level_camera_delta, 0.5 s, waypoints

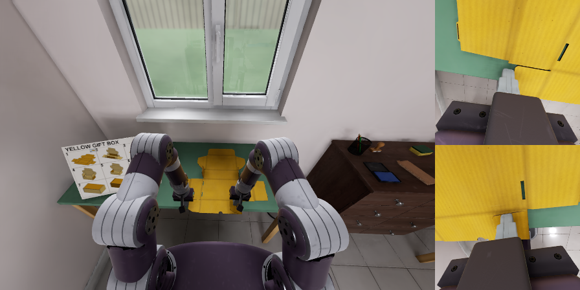R 94 756 349, -15 99 1, 99 16 -3, 0. L -165 763 346, 0 100 0, 100 0 -3, 0. Base. Camera 1515, 0 69 72, 100 0 0

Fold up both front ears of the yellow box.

R499505500500500501500 L513476500500500499500 B500500500
